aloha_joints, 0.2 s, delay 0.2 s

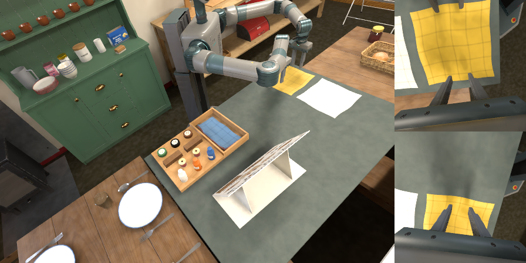R joints 91 19 -94 110 -91 86 33, 517 -11 55, 0 0 -100, -85 52 0, 50. L joints 88 33 -90 99 88 -89 -56, 618 157 55, 0 0 -100, -85 52 0, 49. Torso joints 622. Base. Camera 593 -1224 985, -36 56 -75, 92 34 -19
[1.537, 0.585, -1.579, 1.728, 1.537, -1.551, -0.975, 0.39, 1.581, 0.330, -1.643, 1.923, -1.592, 1.504, 0.572, 0.39, 0.622, 0.000, 0.000, 0.000]

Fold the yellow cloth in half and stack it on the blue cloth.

[1.485, 0.576, -1.597, 1.713, 1.479, -1.507, -0.987, 0.39, 1.527, 0.331, -1.678, 1.911, -1.658, 1.471, 0.576, 0.39, 0.622, 0.000, 0.000, 0.000]
